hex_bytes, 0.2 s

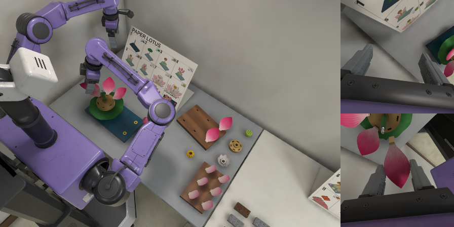R -293 824 632, -33 94 -10, 25 -1 -97, 50. L -219 827 939, 0 100 0, 0 0 -100, 94. Base. Camera 1085, 6 85 52, 100 -7 0

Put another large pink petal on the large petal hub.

84F7E0A0B7C97FA78378E800800800800800800000800800800
